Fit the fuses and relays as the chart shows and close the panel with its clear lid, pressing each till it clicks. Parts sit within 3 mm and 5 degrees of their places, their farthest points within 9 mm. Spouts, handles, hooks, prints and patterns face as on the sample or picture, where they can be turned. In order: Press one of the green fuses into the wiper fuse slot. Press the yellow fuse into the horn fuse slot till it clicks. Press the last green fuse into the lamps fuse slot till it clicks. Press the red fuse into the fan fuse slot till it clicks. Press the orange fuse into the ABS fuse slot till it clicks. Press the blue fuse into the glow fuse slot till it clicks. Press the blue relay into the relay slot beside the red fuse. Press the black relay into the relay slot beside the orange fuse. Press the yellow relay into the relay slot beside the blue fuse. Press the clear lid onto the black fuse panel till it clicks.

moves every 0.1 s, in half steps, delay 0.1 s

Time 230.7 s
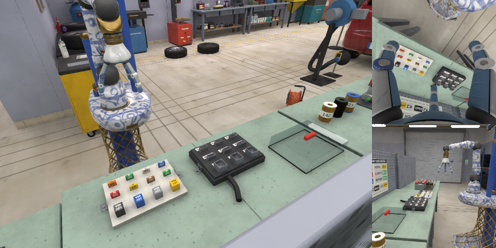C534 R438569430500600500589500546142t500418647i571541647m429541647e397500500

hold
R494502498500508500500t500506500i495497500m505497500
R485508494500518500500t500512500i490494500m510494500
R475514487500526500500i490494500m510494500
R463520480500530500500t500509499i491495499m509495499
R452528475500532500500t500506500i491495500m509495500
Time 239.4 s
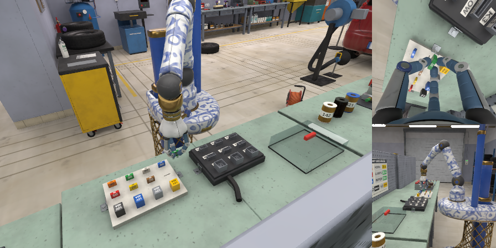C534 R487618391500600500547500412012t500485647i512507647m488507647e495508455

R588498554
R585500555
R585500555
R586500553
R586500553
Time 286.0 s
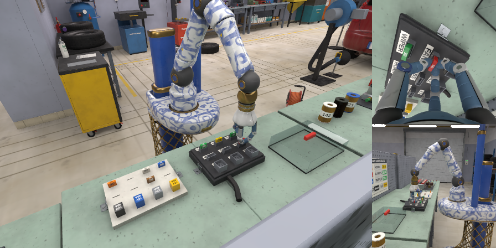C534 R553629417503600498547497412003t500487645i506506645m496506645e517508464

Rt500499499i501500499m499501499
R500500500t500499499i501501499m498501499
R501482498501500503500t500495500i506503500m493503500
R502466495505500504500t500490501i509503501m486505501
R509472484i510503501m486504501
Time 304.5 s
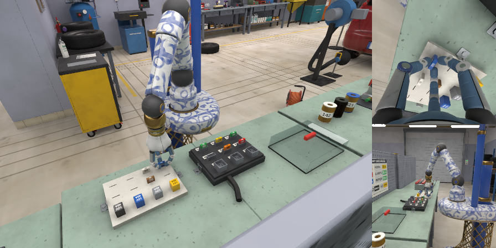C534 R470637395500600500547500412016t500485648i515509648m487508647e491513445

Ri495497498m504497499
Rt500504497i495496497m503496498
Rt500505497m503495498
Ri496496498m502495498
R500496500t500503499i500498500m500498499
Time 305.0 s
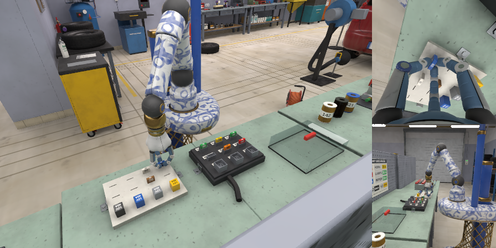C534 R470637395500600500547500412011t500486646i511507646m489507647e491513445

R500482500t500502499
R502464501m499499500
R513442501i501498500
R528426501t500503499
R555438504503500499500
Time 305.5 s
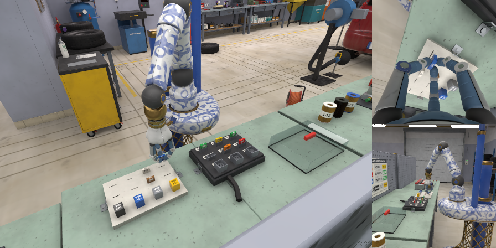C534 R472627395500600499547500412012t500485646i511507647m488507647e491510451

R581458505
R597478503
R602494506
R601500505
R601500505
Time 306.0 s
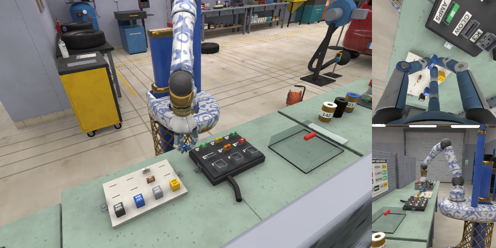C534 R496619397500600500547501412012t500485647i512507647m488507647e498506460

R596504505
R587508505
R562512503
R536514503
R514510502
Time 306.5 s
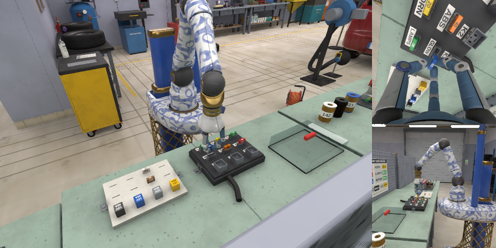C534 R518621398500600501547501412012t500485647i512507647m488507647e505507460

hold
R500500500
hold
hold
R498504499498498499500
R497508501496496498500
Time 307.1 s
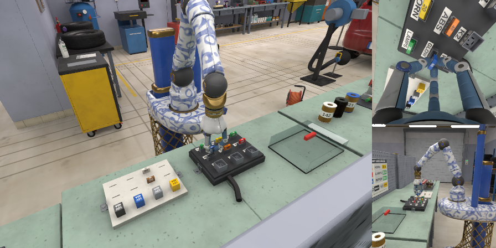C534 R519622398500600501547500412012t500485647i512507647m488507647e506507459

R497512501
R500512500
R501512498
R500510500
hold
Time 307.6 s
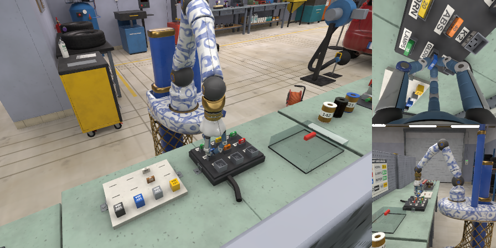C534 R519625398501600499549499413012t500485647i512507647m488507647e506508458

hold
R500502500t500499500i498498500m501500500
Ri496497500
R499502502
Ri495497500
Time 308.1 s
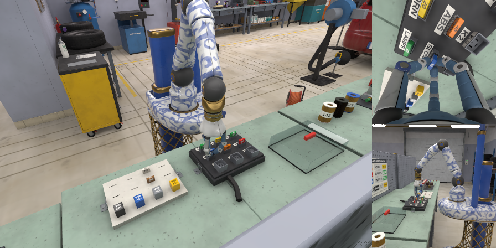C534 R519626398501600499549499413012t500483647i510506647m489507647e506508457

Ri495496499m499500500
R500502500i498498499m501499500
R500508500t500514493i484490488m516491490
R498512499t500525485i472483474m529483477
R498516499t500532478i465478463m535480466
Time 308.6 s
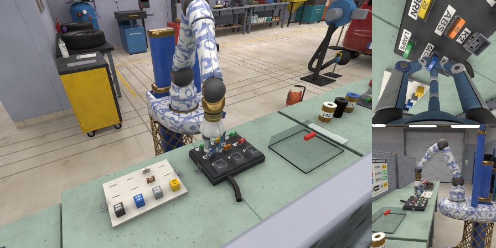C534 R519627398501600499549499413005t500485646i505505646m493505645e506508457

R500522500i467479465m532480468e514508489
R500524500t500529480
R499524502t500528482m531480469
Rt500528482
R497522501
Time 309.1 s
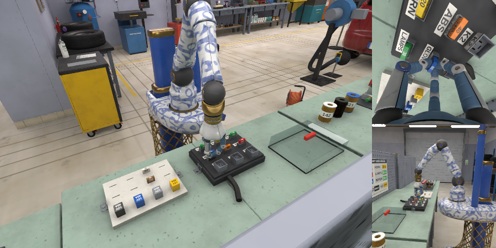C534 R519629398501600498549498413002t500487644i503506644m494506644e508509455

hold
hold
R497512501t500515492i482487486m518488487
R497502501t500501500i499500500m501500500
Rt500499500i501500500m499500500
R499502502t500499500i500500499m499500500
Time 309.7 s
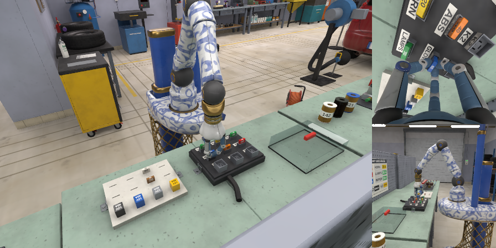C534 R519629398501600499549498413004t500486645i504506645m494506644e508509456

Rt500498499i501500499m499500499
R500498500t500498499i502500499m498500499
R501478498502502501500t500491501i512504501m492503501
R502458495504502502500t500491502i516505502m490504502
R509468484t500494502i513504502m491504502
R514492473t500499501i506502501m494502501
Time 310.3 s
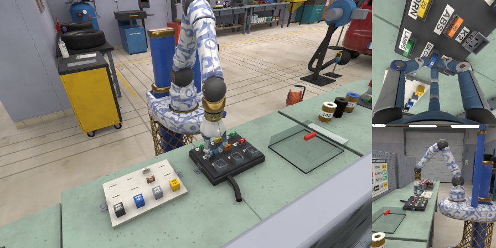C534 R519624398500600500548500412021t500478645i514510645m486509645e507508458

R511512481
R502522495
R500528500
R501536498
R502532496t500498502
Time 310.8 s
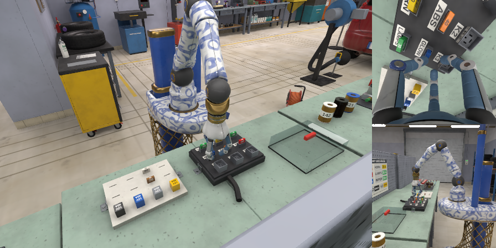C534 R521625395500600501548501412029t500479644i520512646m480511646e509510454

R502530495t500496504
Rt500495506
Rt500494506
R502526495t500487507i505502500m495503500
R502514495t500479506i508504500m492505500
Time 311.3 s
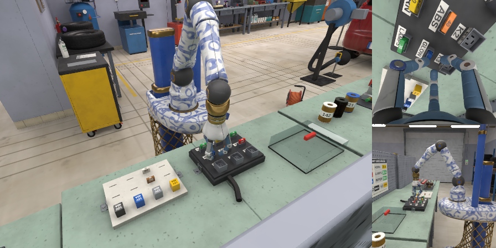C534 R521626395499600502548503412027t500482643i520512646m480511646e510510454

R502498495t500477506
R496486494t500478505i505503500
R486472492t500492501
R461468479t500505498
R438476462t500509497m499500500
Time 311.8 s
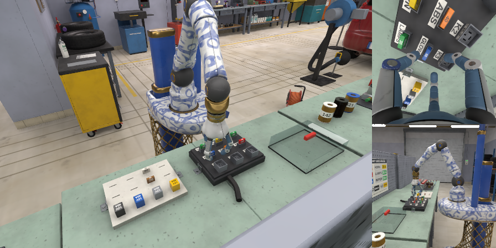C534 R520622393500600501548501412054t500458650i528516646m473516646e508509456

R421488450t500507498
R416496448
R412500446
R413500449
R414500447
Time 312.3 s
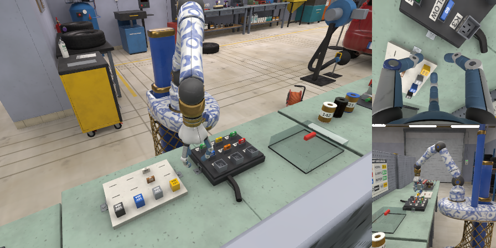C534 R499619380501600501548501412049t500467647i528516646m472516646e501512448

R414502447
R414502447
R414500447
R414502447
R413508449
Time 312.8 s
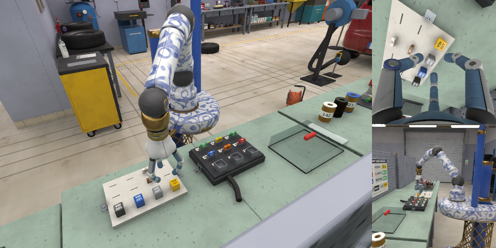C534 R475619365501600501548501412049t500467647i528516646m472516646e493520435

R424522454
R438534462
R462538477
R486534492
R498520499
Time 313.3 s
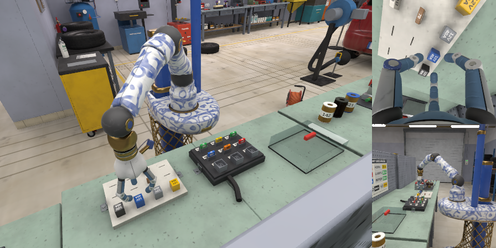C534 R457624354501600501548501412049t500467647i528516646m472516646e483532424

R500506500499502502500
hold
hold
R500516500
R502530501497500501500
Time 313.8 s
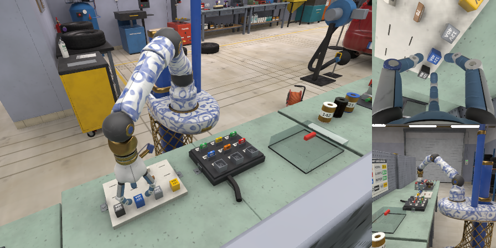C534 R456628354500600501547501412049t500467647i528516646m472516646e483533423

R502532501
R501524503500500500500
R499514502
hold
hold
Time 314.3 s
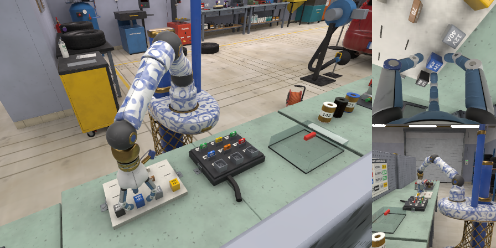C534 R456635354499600500547500412049t500467647i528516646m472516646e483535422

Rt500504501i497499501m502499501
hold
Rt500504501
Rt500506500i497498501m503498501
Rt500506499i497498500m503498500
Rt500507499i496497500m504498500
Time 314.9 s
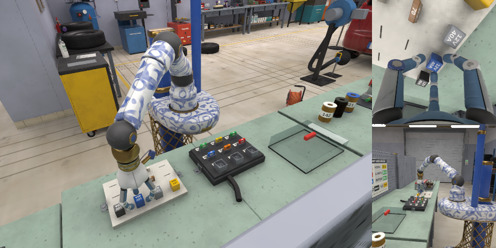C534 R456635354499600500547500412042t500472648i525515648m474515647e483535422

Ri496497499m504498499
Ri496497499m504498499
Ri496498499m504498499
Rm504498500
Ri495498499
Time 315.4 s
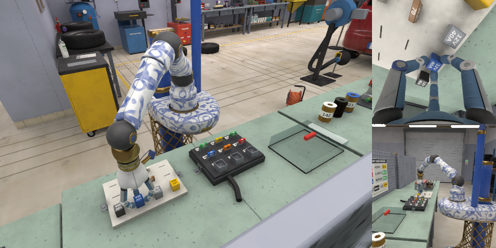C534 R456635354500600500547500412031t500479647i521512647m478512647e483535422

hold
R500496500t500501499i496499499
R500482500t500502499i495499499m505498499
R502460501m505499498
R513434506t500502499e517472521
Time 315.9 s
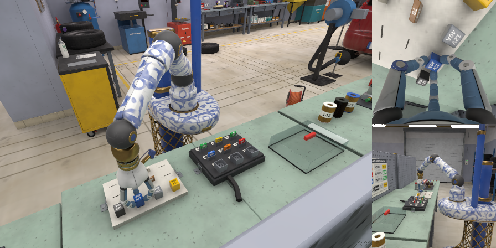C534 R456633354500600500547500412029t500479647i520511647m479512648e483534422

R527418512t500503499i495500499
R554430526m505500499
R577456538
R592478545
R599494548
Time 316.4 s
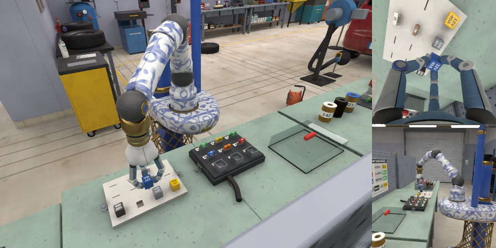C534 R465617358499600499547500412029t500480646i520512648m479512648e490523432

R599500548
R597500547
R597500547
R599500548
R596500544
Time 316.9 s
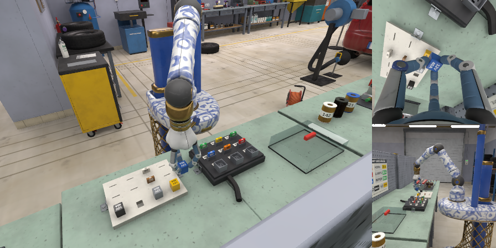C534 R495615373499600499547500412029t500480646i520512648m479513648e501514445

R598500545503500499500
R599500548
R599498548
R597498547
R595500546
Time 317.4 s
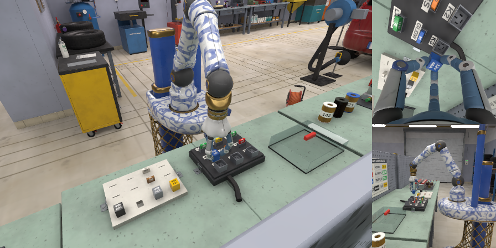C534 R520615385499600500547501412029t500480646i520512648m479513648e509510454

R597502547
R598500545
R593502543
R584506541
R563512530
